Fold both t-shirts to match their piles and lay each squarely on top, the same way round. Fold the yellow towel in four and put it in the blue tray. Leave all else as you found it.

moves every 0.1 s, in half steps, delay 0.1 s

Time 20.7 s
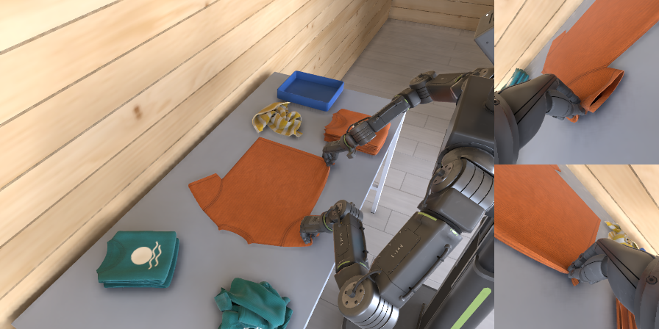C543 R569741506500600500414500551000t513536605i519542605m505542606r490538603l477540591e652674530 L540741422500600500586500449000t513466606i516454606m501458606r489462603l477460592e554681335

Lm503509495
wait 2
R499494498499500498500 L500484500
R497484499497498495500 L498466501499500498500
R497476502496498493500 L493450504498500497500
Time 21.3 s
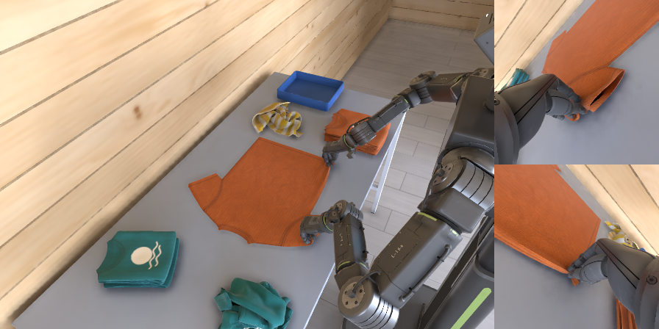C543 R569741506500600500414500551000t513536605i519542606m505542606r490538603l477540591e652674530 L540740421500600500586500449000t514465606i518454607m502460605r489462603l477460592e554681335

R497474502495498491500m499489494 L490446506
R495474503495500491500 L486446508498500497500
R493476504495500491500 L483450510498500497500
R490476506495500491500 L478452513498500497500e474480516
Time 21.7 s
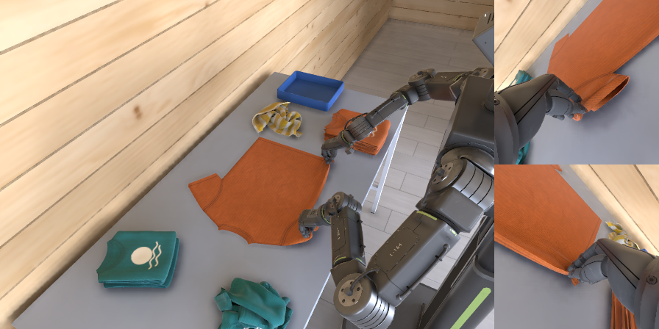C543 R568737506504600497414505550000t513536605i519543606m504542606r490538603l477540591e651672531 L538733422502600499586498449000t514465606i518453607m502460605r489462603l477460592e551679335

R488478507495500491500 L474454516498500497500
R486480508495500491500 L469456519498500497500
R485480509497500490500 L466458521498500497500
R485482509497500490500 L462460523498500497500e473482525
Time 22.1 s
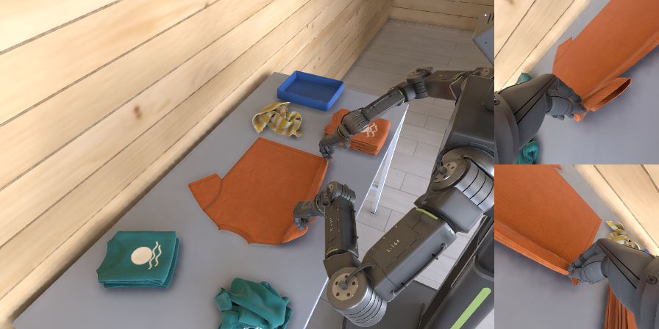C543 R566734508509599494414511550000t513536605i519543606m504543606r490538603l477540591e649670532 L534725425504600498586496449000t514465606i518453607m502460605r489462603l477460592e547676338

R481482511495500491500 L460462522e467472527
R481484511495500491500 L456466524498500497500e464466529
R479486512496500493500 L454470528e463464532
R478486511496500493500 L452474529498500497500e464464533
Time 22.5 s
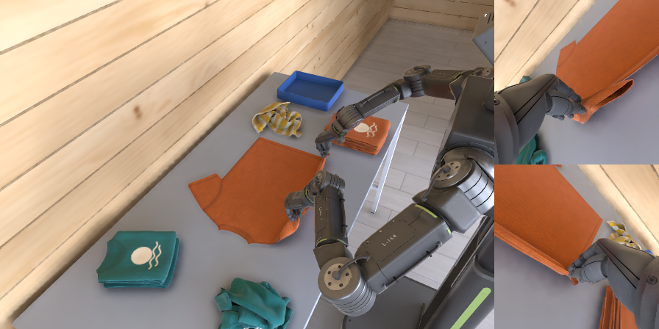C543 R563731509514599492415517550000t513536605i519543606m504543606r490538603l477540591e645669532 L528719429506600497586493449000t514465606i518453607m502460605r489462603l477460592e543672342

R479488512496500493500 L454478528e469466533
R485492509 L466484521e478474525
hold
R498498501
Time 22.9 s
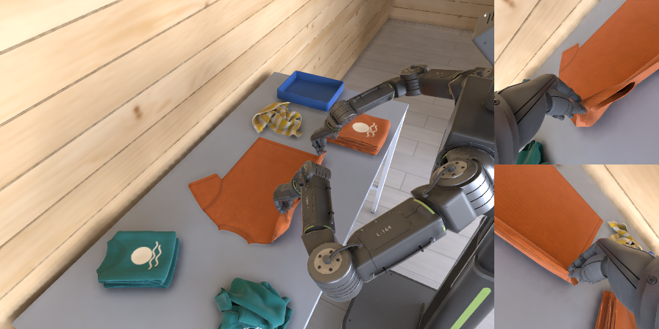C543 R560729511518598489416521549000t513537605i519543606m504543606r490538603l477540591e642667532 L520716433508600495586491449000t514465606i518453607m502460605r489462603l477460592e537667347

hold
L502498499
hold
hold
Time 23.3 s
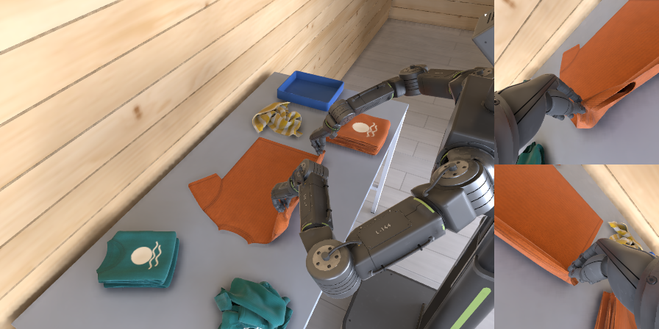C543 R559729512518598489416521549000t513537605i519543606m504543606r490538603l477540591e641667532 L519715434507600496586491449000t514465606i518453607m502460605r489462603l477460592e537666347

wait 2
R495496503498500497500 L486496508499500498500e491492512
R488494507497500495500 L471492518e483482522
R481494511496500493500 L457492526498500497500e481482530
R479496512496502493500 L453492526e483486534
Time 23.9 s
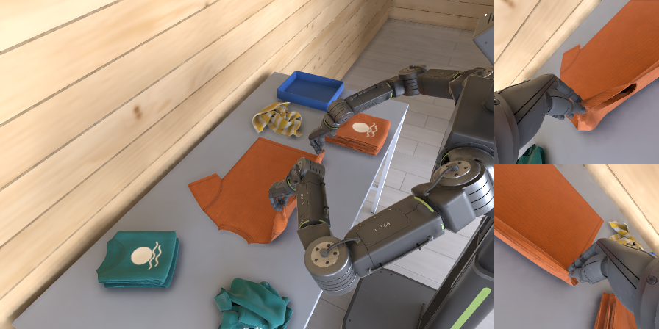C543 R558729512520597488416523549000t513537605i519543606m504543606r490538603l477540591e640667532 L516715435508600495586491449000t514465606i518453607m502460605r489462603l477460592e536665349

R478498511496500493500 L453496526498500497500
R479498512496500493500 L454498528
R479498512496500493500 L454502528499500498500
R479500512496500493500 L454506528499500498500
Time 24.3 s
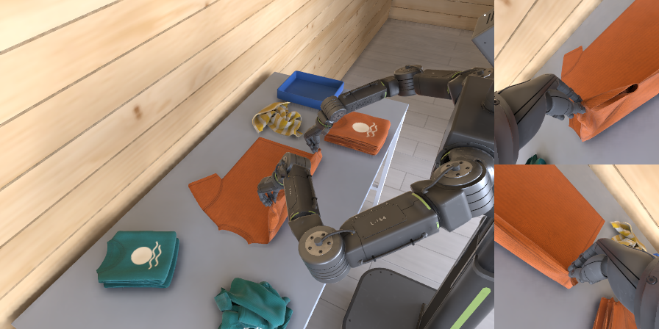C543 R555729514524596486417528548000t513537605i519543606m504543606r490538603l477540591e636667531 L509714440510599494585488449000t514465606i518453607m502460605r489462603l477460592e533663354

R479502512496500493500 L454508528499500498500
R481504511496500493500 L454510525499500498500
R481504511496500493500 L457514526499500498500
R483506510498500492500 L458518523
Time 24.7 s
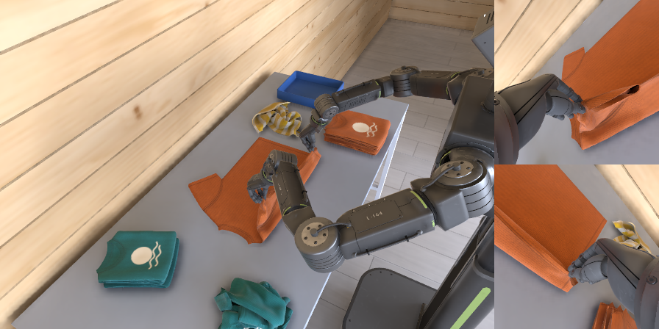C543 R551729516528594483418533548000t513537605i519543606m504543606r490538603l477540591e632667529 L501716444512599493585486450000t514465606i518453607m502460605r489462603l477460592e532663360

R483506510498500492500 L461520524499500498500
R483508510496500493500 L464522522499500498500
R485510509496500493500 L466524521499500498500
R486510508497500495500 L467528520499500498500
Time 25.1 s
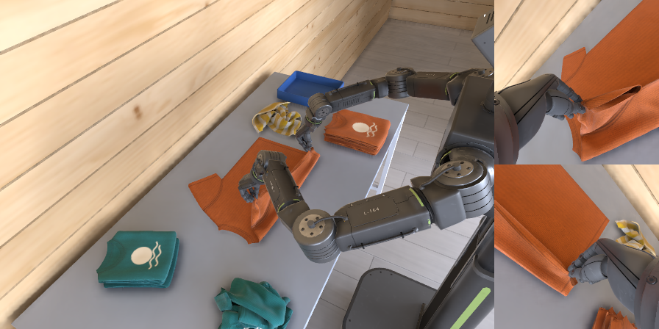C543 R548730518532593481420538547000t513537605i519543606m504543606r490538603l477540591e628667527 L494720448514599492585484450000t514465606i518453607m502460605r489462603l477460592e532665367

R488512507497500495500 L469530519499500498500
R488512507496500493500 L473532517
R490512506496500493500 L475534513499500498500
R491512505496500493500 L479534512499500498500
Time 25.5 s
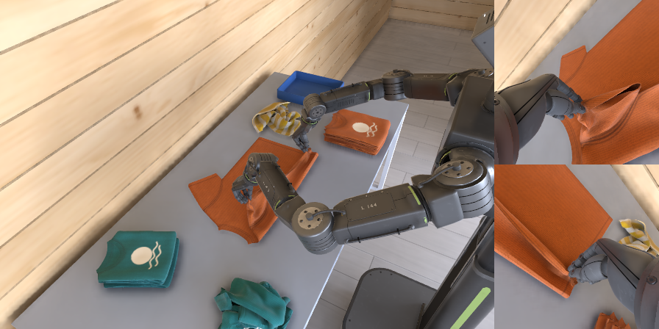C543 R546733519536591479421542546000t513537605i519543606m504543606r490538603l477540591e624667525 L489725451515598491585482450000t514465606i518453607m502460605r489462603l477460592e532666373

R491514505498500492500 L483536510499500498500
R493514504498500492500 L486534508
L491526505
L497514502500500500500
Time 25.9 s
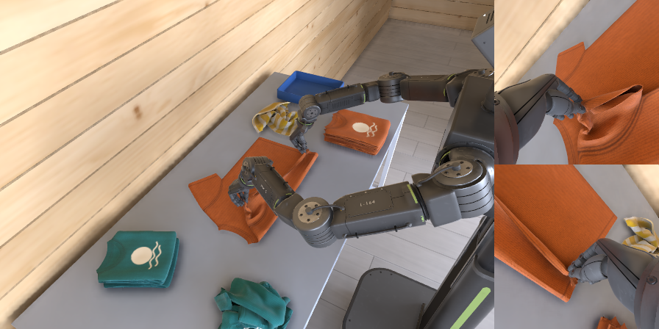C543 R545735520540589477423546545000t513537605i519543606m504543606r490538603l477540591e620668523 L486731453517598490584481450000t514465606i518453607m502460605r489462603l477460592e533668379

R502500499
hold
hold
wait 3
R502502499 L502506499
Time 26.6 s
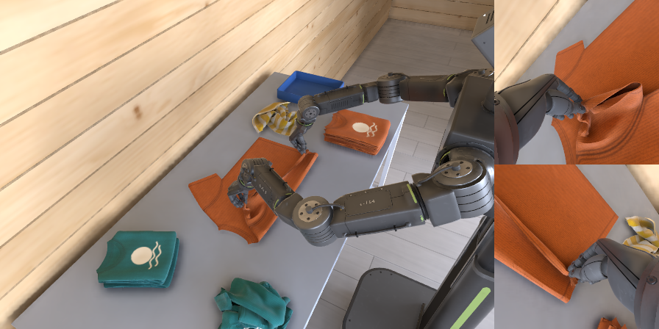C543 R544735520540588477424547545000t513537605i519543606m504543606r490538603l477540591e619668522 L485732454517598490584481450000t514465606i518453607m502460605r489462603l477460592e534669380

R502506499499500498500 L498514501
R500512500498500497500 L497522502499500498500
R500514500497500495500 L495526503
R500514500 L497526502
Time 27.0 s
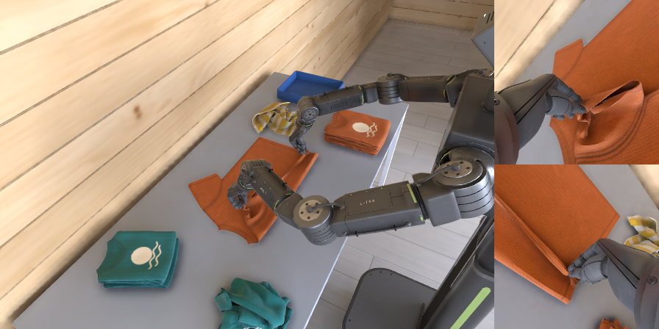C543 R544737520541588476424548544000t513537605i519543606m504543606r490538603l477540591e618669521 L485734454517598490584480450000t514465606i518453607m502460605r489462603l477460592e534669382

R500512500498500497500 L497524502499500498500
R502508499 L498516501
hold
hold
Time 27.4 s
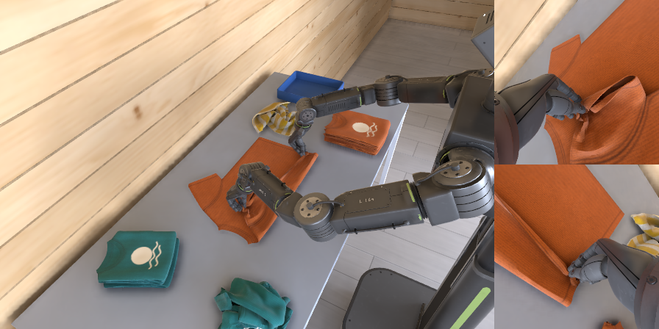C543 R544739521543587475425550544000t513537605i518542606m504543606r490538603l477540591e616669519 L484738454518598490584479450000t514465606i518453607m502460605r489462603l477460592e535671385

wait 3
R500498500 L500498500i497524489
R498496501t503523488i498489495m500495496r499504500l498504501 L498498501t502474488i498517493m502502498r499494500l499495501
R497496502t501500498i500504500m499507498r499511501l498513502 L495496503t499498497i499500498m501489500r499485501l498486502
R497494502t500486500i501515500m499514500r499520500l499518501 L495496503t498516499i498487499m500480501r500478500l500478500
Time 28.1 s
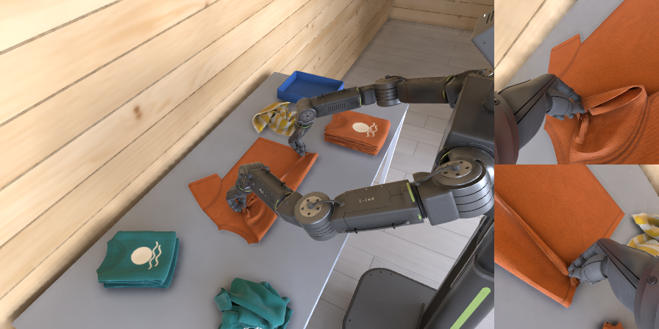C543 R544739521543587475425550544000t513537605i518543606m504543606r489539603l477540591e616669519 L484739454518598489584479450000t515464606i520453607m502460605r489461602l476459592e535671386

R495494503t500478500i499516500m500517500r500515500l501517500 L495496503t498517499i495483498m501479500r500481500
R495494503t500479501i499515499m500513500r501509499 L495496503t499522499i498483498m501484499r501489499l502488498
R495494503t500490500i499507499m500505499r501506499l501506499 L495494503t499512500i499493500m501493500r501494499l501494499
R497494502t500498500i500501499 L492494502t500505500m500498500
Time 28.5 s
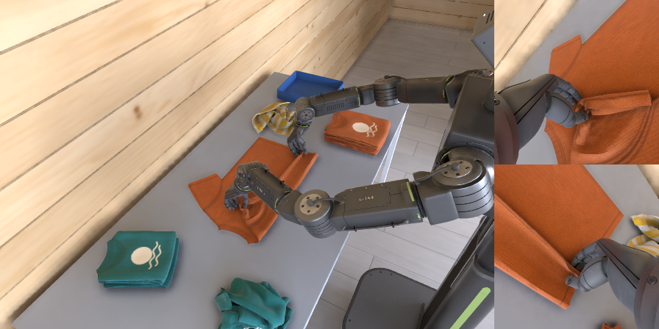C543 R543738521543587475425550544027t512520604i518559606m503560606r489557603l476560593e615669519 L482738455518598490584479450029t513479604i518438605m503438605r489439603l476438592e536671388

R497494502i500499500 L495496503m500501501
R497494502 L495496503i500501500
R497494502 L495496503
R495494503 L493494504
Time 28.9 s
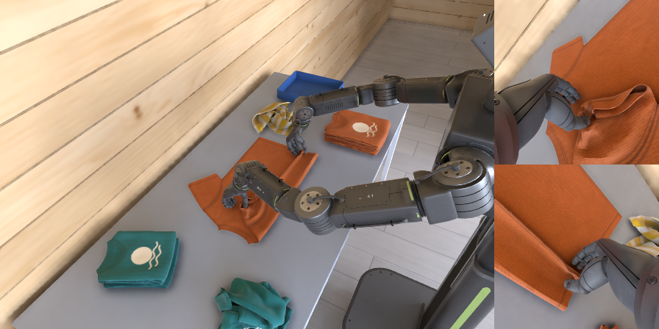C543 R542738522543587475425550544030t513518604i518561605m503561605r489561602l477563592e614669518 L481738456518598490584479450036t513485604i517436606m504437605r490436602l477435592e536670389

R491490505504500507500 L487492506502498503500
R485486509508500514500e501490506 L480486510503500510500
R481480511512500521500 L476480510506500513500
R482476513514500527500 L476472510508500514500
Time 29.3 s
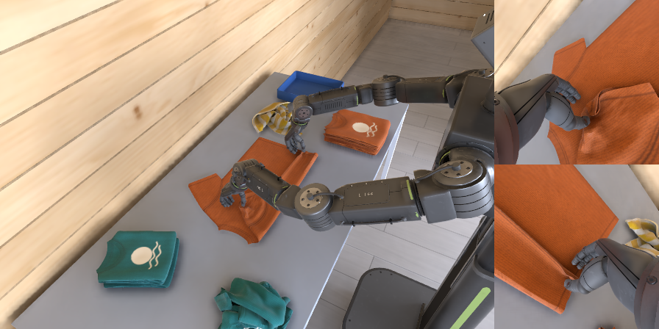C543 R540736523541588477424547544030t513518604i518560605m503561605r489561602l477563592e614668518 L479737457517598490584480450035t513485604i517437605m504437606r490436602l477435592e536669392

R485470514515500528500 L477468505507500512500
R488464514516500530500 L479462501507500512500
R489458513519500531500 L483456499507500512500
R491454512519502531500 L486452499507500512500
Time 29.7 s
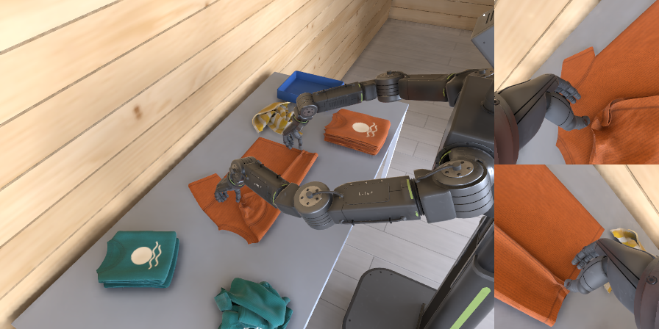C543 R536732526527595484418532548030t513518604i518560605m503561605r489561602l477563592e618666522 L474733459510599494585488449035t513485604i517437605m504437606r490436602l477435592e535668391

R494450509517500532500 L488448496506500510500
R495448508516500530500 L491446496506500510500
R499448505514500527500 L494446494505500509500
R499452503513500522500 L495450496505500509500
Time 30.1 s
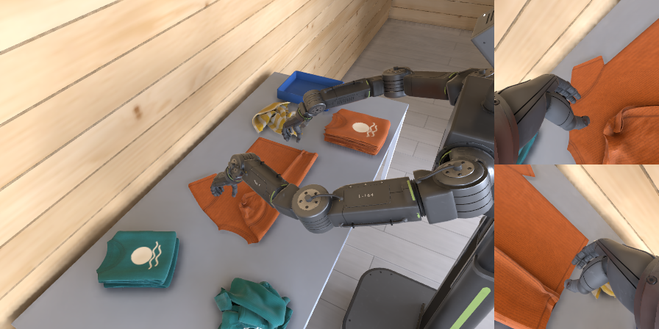C543 R534725528511599494414512550030t513518604i518560605m503561605r489561602l477563592e625665527 L471725459504600498586495449035t513485604i517437605m504437606r490436602l477435592e533666387

R501466502509500515500 L498466497
L501480497
hold
hold
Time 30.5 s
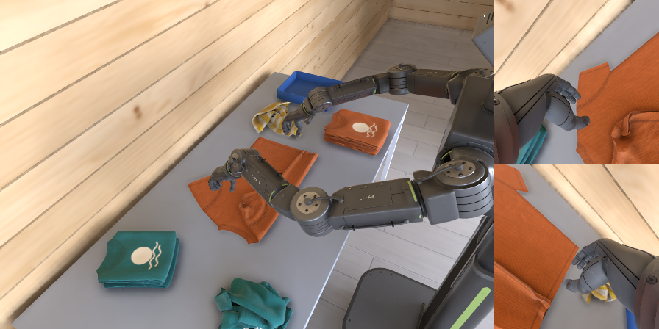C543 R534719529500600500414500550030t513518604i518560605m503561605r489561602l477563592e628664529 L470719458500600500586500449035t513485604i517437605m504437606r490436602l477435592e532664384

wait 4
L503500498
hold
hold
L503498498
hold
hold
hold
B506500501
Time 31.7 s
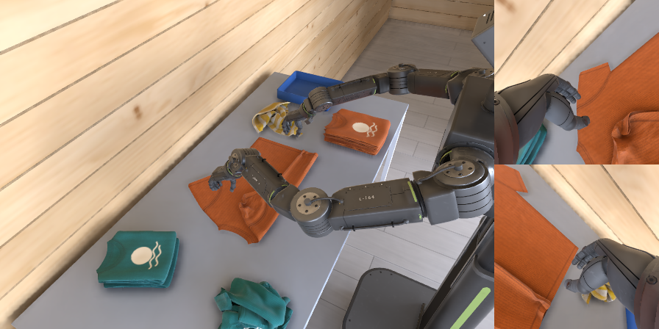C543 R534719529500600500414500550030t513518604i518560605m503561605r489561602l477563592e629664529 L471719458500600500586500449035t513485604i517437605m504437606r490436602l477435592e532664383

B517500501
B529500502
B537501503
B543501504
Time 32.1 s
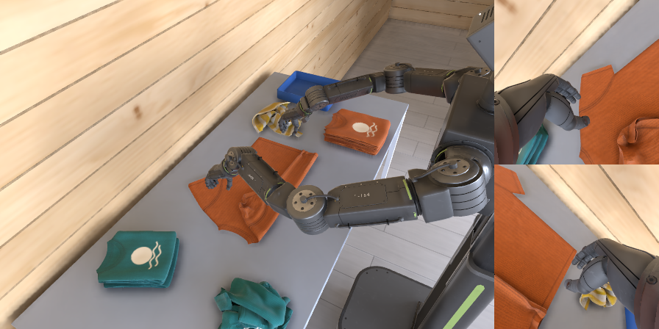C543 R529718531500600500414500550030t513518604i518560605m503561605r489561602l477563592e622664532 L466718461500600500586500449035t513485604i517437605m504437606r490436602l477435592e527664387

B545500504
B543500503
B537501503
B528501502
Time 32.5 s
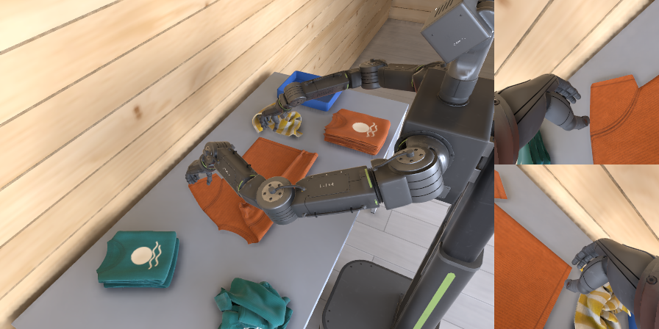C543 R510719540500600500413500549030t513518604i518560605m503561605r489561602l477563592e606664541 L448719468500600500587499450035t513485604i517437605m504437606r490436602l477435592e511664394

B517500501
hold
hold
hold
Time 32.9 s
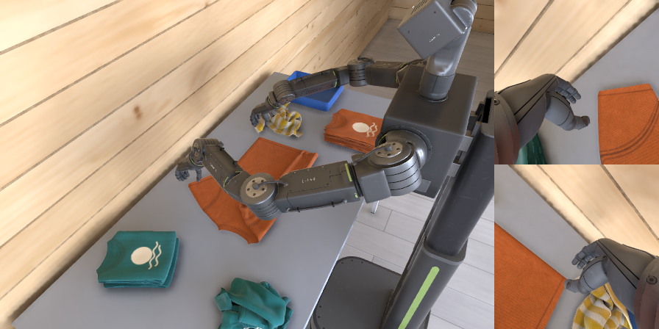C543 R503719544500600500413500549030t513518604i518560605m503561605r489561602l477563592e598664546 L441719472500600500587499451035t513485604i517437605m504437606r490436602l477435592e504664397

hold
hold
hold
hold
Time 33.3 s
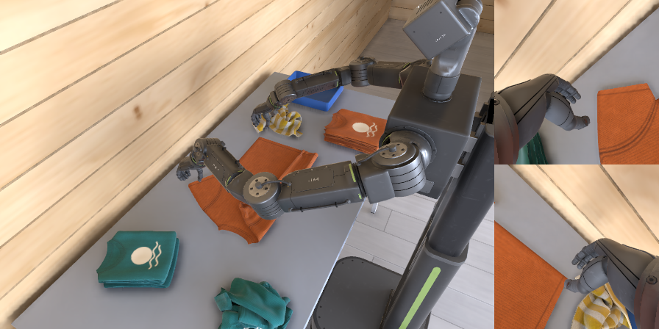C543 R503719543500600500413500549030t513518604i518560605m503561605r489561602l477563592e598664545 L442718472500600500587500451035t513485604i517437605m504437606r490436602l477435592e504664398

hold
hold
hold
hold
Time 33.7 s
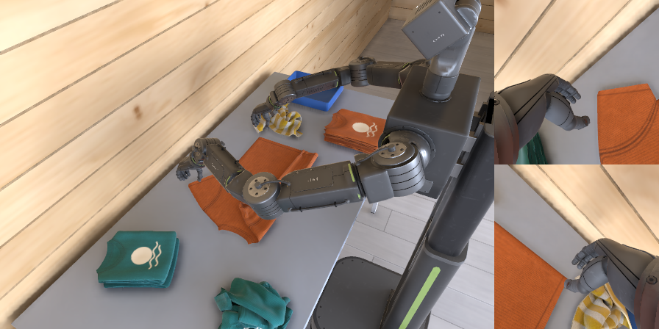C543 R503719543500600500413500549030t513518604i518560605m503561605r489561602l477563592e598664545 L442718472500600500587500451035t513485604i517437605m504437606r490436602l477435592e504664398

hold
hold
R503496498e497504499 L503496498e499504503
Re497510502 Le498510501
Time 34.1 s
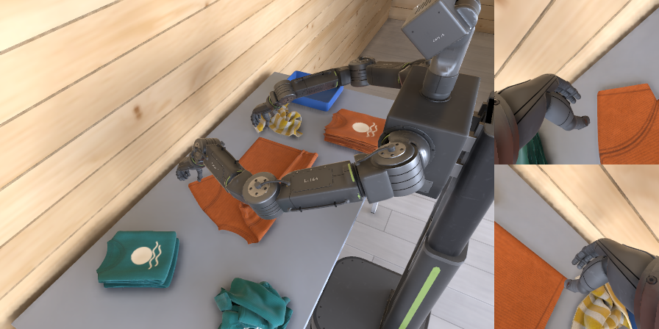C543 R503719543500600500413500549030t513518604i518560605m503561605r489561602l477563592e598664545 L442719472500600500587500451035t513485604i517437605m504437606r490436602l477435592e504664398

R502496499e498514504 Le496514500
Re498520504 L502496499e495520499
Re496522505 Le495522499
Re497526506 Le495526499
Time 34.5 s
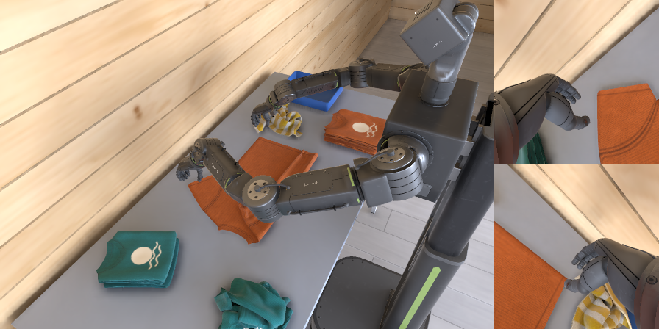C543 R503719543500600500413500549030t513518604i518560605m503561605r489561602l477563592e598666546 L442718472500600500587500451035t513485604i517437605m504437606r490436602l477435592e504666397

Re497528506 Le492528498
Re497532506 Le492532498
Re497534506 Le493534500
Re496534505 Le494534501
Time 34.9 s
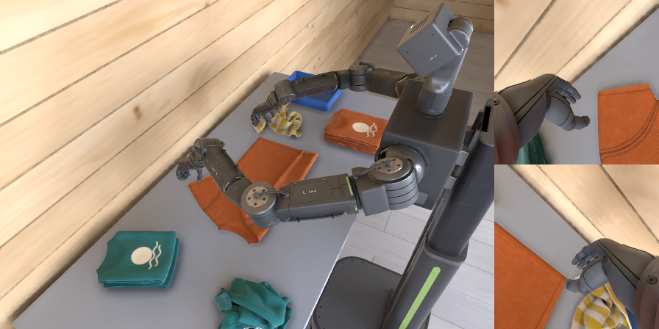C543 R503719543500600500413500549030t513518604i518560605m503561605r489561602l477563592e599670547 L442718471500600500587500451035t513485604i517437605m504437606r490436602l477435592e502671396

Re496532505 Le494532501
Re495532503 Le494530501
R502498499e495530503 Le495530503
Re494528501 Le496526505
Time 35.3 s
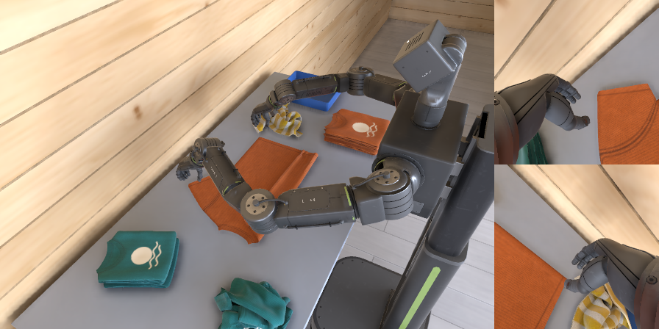C543 R503719543500600500413500549030t513518604i518560605m503561605r489561602l477563592e598676548 L442718472500600500587500451035t513485604i517437605m504437606r490436602l477435592e501676395

Re494524501 L502500499e496524505
R502500499 Le499522505
L502500499
Re495510499 Le499508505
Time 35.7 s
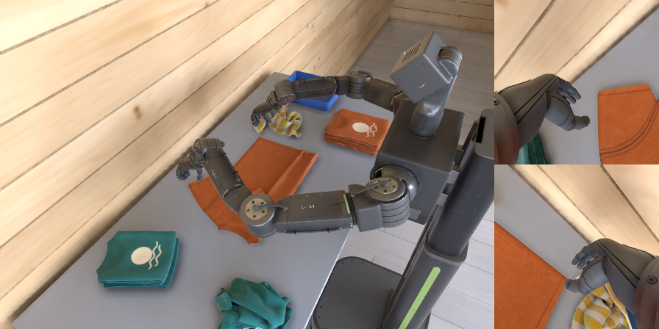C543 R503719543500600500413500549030t513518604i518560605m503561605r489561602l477563592e598680549 L442718472500600500587500451035t513485604i517437605m504437606r490436602l477435592e501680395

hold
hold
hold
hold
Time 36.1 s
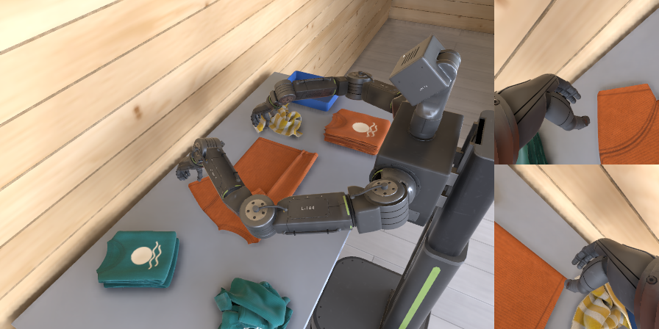C543 R503719543500600500413500549030t513518604i518560605m503561605r489561602l477563592e598681549 L442718472500600500587500451035t513485604i517437605m504437606r490436602l477435592e500681395

R499512503 L495510512501506502500
R495524507501502502500 L486520527501512502500
R490538510502502503500 L479532540502518503500
R488546511 L475540545502522503500
R490552510502502503500 L477546541503524505500
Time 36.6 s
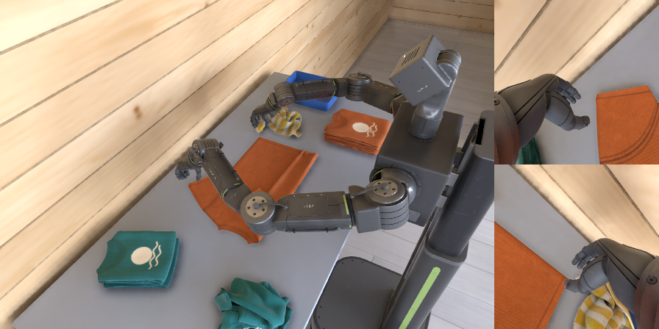C543 R502722544500600501413499549030t513518604i518560605m503561605r489561602l477563592e598682548 L440721475500600500584500446035t513485604i517437605m504437606r490436602l477435592e501682399

R492554507503502505500 L482552536503524505500
R494554506 L487556529503520505500
R496554505 L491560521502516503500
R498550504 L495558515
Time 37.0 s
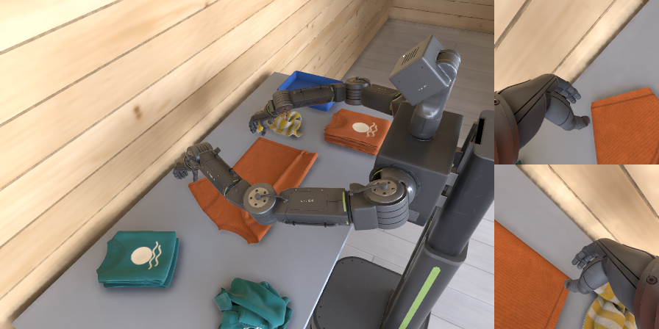C543 R500731546498600502414497550030t513518604i518560605m503561605r489561602l477563592e597686547 L436729481498600501577502436035t513485604i517437605m504437606r490436602l477435592e503684408

R498544501 L498554508
R499530498 L502538503
hold
L503506498
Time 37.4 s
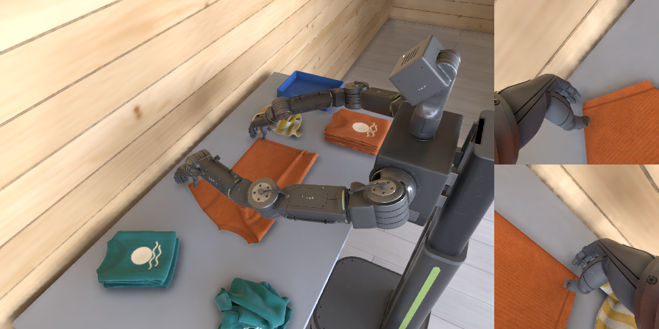C543 R500738547497600502414497550030t513518604i518560605m503561605r489561602l477563592e597690546 L435738484498600502574503433035t513485604i517437605m504437606r490436602l477435592e506686415

hold
R502498499
hold
R502500499 L503500498
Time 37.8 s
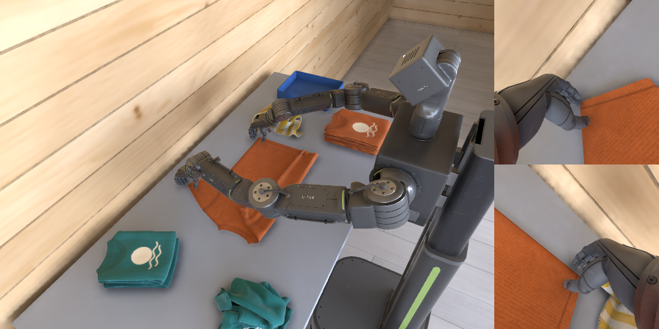C543 R500739547497600502414496550030t513518604i518560605m503561605r489561602l477563592e597690546 L435739484497600502574503433035t513485604i517437605m504437606r490436602l477435592e506687415

R502502499 L503502498
R502506499 L503506498
R502510499 L505510497
R502512499 L505512497
R502510499 L505512497
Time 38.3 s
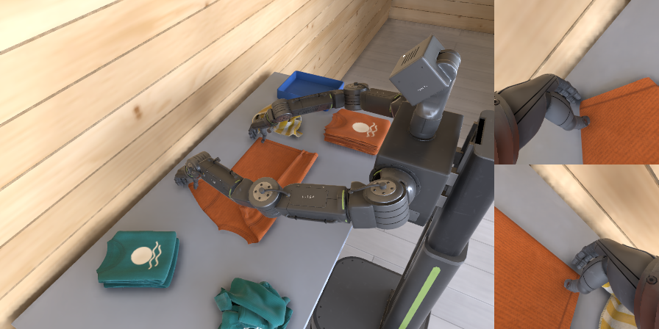C543 R500740547497600502414496550030t513518604i518560605m503561605r489561602l477563592e597691545 L434740484497600502574503433035t513485604i517437605m504437606r490436602l477435592e507687416

R502508499
L502508496
hold
hold
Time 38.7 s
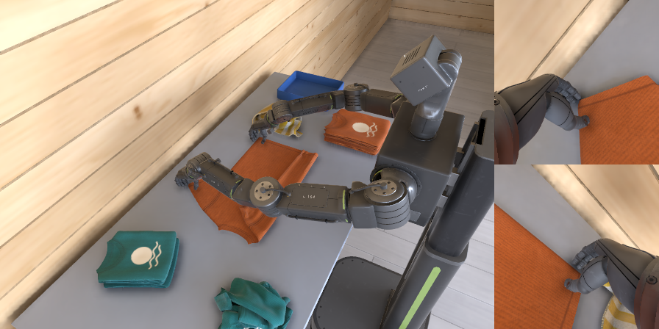C543 R500741547497600502414496550029t513519604i518560605m503561605r489561602l477563592e596691545 L435741484497600502574503433034t513484604i517437605m504437606r490436602l477435592e507687417

Lt500502501
hold
Rt500502500i500497500m500498500r500498500l500497500 Lt500499501i500503500m500503500r500502500l500502500
R503504498t500504500i500495500m500496500r500496500l500495500 L504508495t500496500i500505500m500506500r500505500l500505500
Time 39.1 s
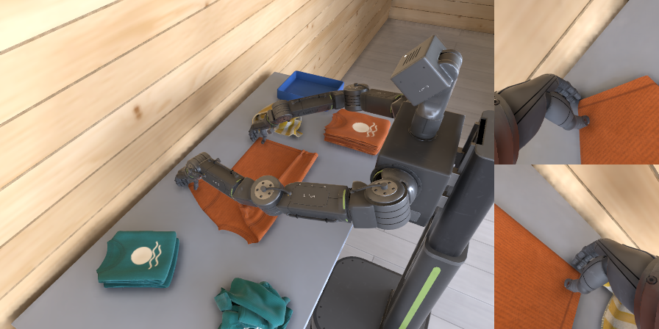C543 R500741547497600502414497550029t513519604i518560605m503561605r489561602l477563592e596691545 L435741484498600502574503433035t513484604i517437605m504437606r490436602l477435592e507687418

R505504497i500495500m500496500r500496500l500495500 L508508493t500496500i500505500
R507504496t500504500i500495500m500496500r500496500l500495500 L508508493t500495500i500506500m500506500r500504500l500505500
R506504494t500504500i500495500m500496500r500496500l500495500 L508508493i500506500m500506500r500504500l500505500
R507504496t500504500i500495500m500496500r500496500l500495500 L507506492t500496500i500506500m500506500r500504500l500505500
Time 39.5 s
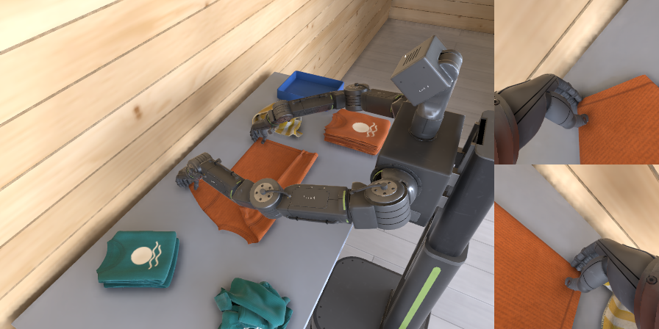C543 R501741546497600502414496550021t513522604i518554605m503556605r489556602l476556592e597691545 L435741483497600502574503433024t512480604i517443606m504444606r490441602l477441592e507688416

R507504496i500495500m500495500r500496500l500494500 L508506491t501496500i500506500m500506500r500504500l500505500
R507504496t500504500i500495500m500495500r500496500l500494500 L508506491t500496500i500506500m500506500r500504500l500505500
R508502493i500495500m500495500r500496500l501494500 L509506492t500496500i500506499m500506499r500504500l500505500
R508502493t500503500i500494500m500495500r500496500l501494500 L509506492t500497500i500506499m500506499r500504500l500506500
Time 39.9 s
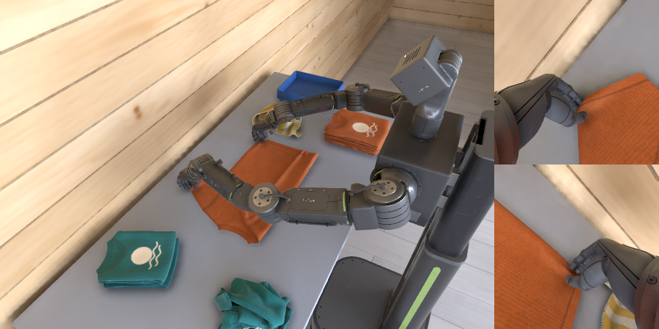C543 R502741546497600502414496550010t513526604i518548606m503550605r489551602l476549592e598691546 L436741482497600502574503433012t513475604i517451606m504452606r490446602l477447592e506689412

R509502495t500503500i500494499m500495500r500496500l500494500 L508506493t500497501i500506500m500506500r500504500l500506500
Rt500503500i500494499m500495500r500495500l500494500 L507504492t501497500r500504500l500506500
Rt500503501i500494499m500495500r500495500l500495500 L508504491t501496500i500505499m500505500r500504500l501506500
Rt500503501m500494500r500495500 Lt500496500i500506498m500505499r500504500l501506500
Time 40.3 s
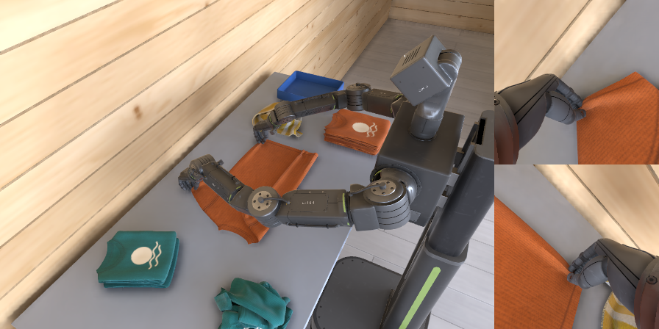C543 R502741545497600502414496550002t513530604i518543606m503545606r489546602l476542592e599692546 L437741482497600502574504433002t512471604i518456606m504457606r490451602l476455592e505689410

Rt500505500m500494499r500495500 Lt500496500r500504500
Rt500506499i500498499m501494499r500495500 Lt500497500r500505500
Rt501516495i499492497m501495497r500496500 Lt502488496i499507497m500506497r500508500
Rt503527488i498485493m501492495 Lt503476489i498514494m501510495
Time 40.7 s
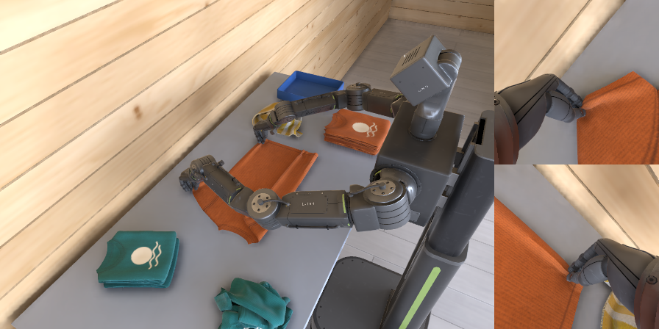C543 R502741545497600502414496550000t513529606i518541605m503542607r489540602l477540592e599691546 L438741481497600502574504433000t512469605i518457606m503458607r490457602l477460592e505690408

Rt504536481i496480490m501489494 Lt505468483i498519491m502512493r500504500
hold
Rm502489494
Lt505469483i498520490m503512494
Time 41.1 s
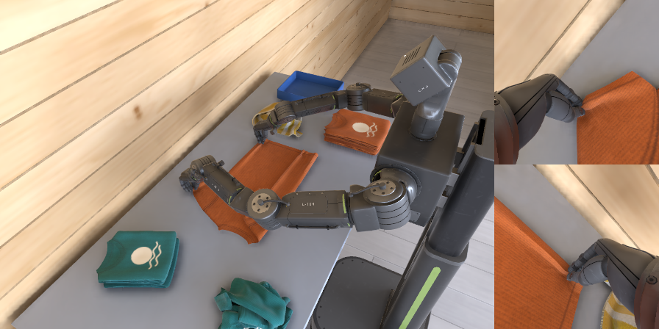C543 R503741545497600502414496550000t513530605i518541605m504541606r489538602l477540592e599691546 L438741481497600502574504433000t512468604i517457606m502459606r490462602l477460592e505690408

hold
Rt504536481
Rt504530483
Ri497484491
